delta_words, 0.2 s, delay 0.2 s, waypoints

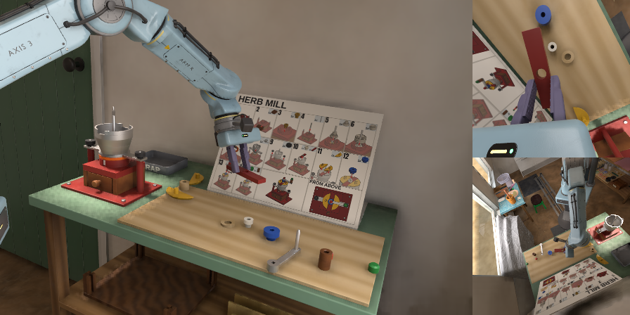R 23 295 854, 27 91 -33, -78 0 -63, 23. Base. Camera 429, 2 30 95, 100 -7 0

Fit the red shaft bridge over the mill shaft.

R left 76 up 45 away 38 cw 18 close 23 B500500500
